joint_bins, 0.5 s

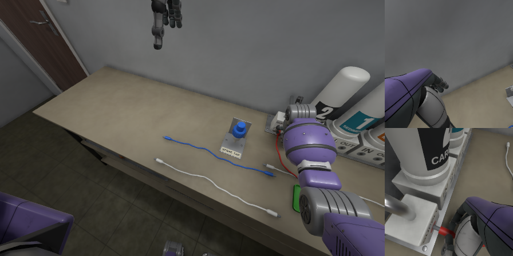R joints 54 11 -9 61 0 -83 116, 610 -271 33, 43 35 -83, -20 -86 -47, 1, tips 17 35 106, 18 56 109, 6 45 62, -10 43 55. L joints 133 51 -81 116 82 -93 65, 460 152 472, 0 0 -100, -100 0 0, 96, tips 15 12 123, 21 -106 124, 4 -106 125, -13 -107 122. Torso joints 485. Base. Head 14 52. Camera 130 18 589, 60 15 -79, 24 -97 0

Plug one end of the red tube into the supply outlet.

131 128 128 123 128 130 127 0 129 131 124 128 125 123 128 128 128 128 128 128 128 128 128 128 128 128 128 255 128 128 128 128 128 128 128 128 128 128 128 128 128 128 128 128 128 128
